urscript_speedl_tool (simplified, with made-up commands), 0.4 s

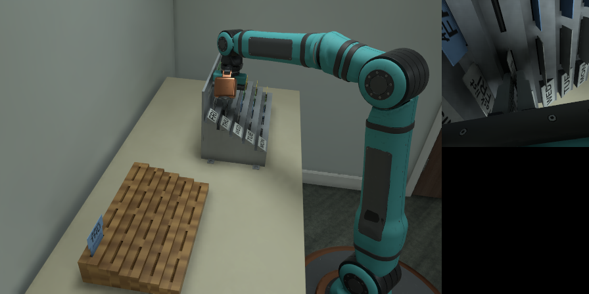R 49 653 1177, -4 99 -13, 99 1 -16, 6. Base. Camera 812, 2 58 82, 100 -4 0

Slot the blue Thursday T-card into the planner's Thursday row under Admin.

speedl(in_tool([-0.008, 0.000, -0.045, 0.00, 0.00, 0.00]), a=5)
rq_move(236)
set_base([0.000, 0.000, 0.000])
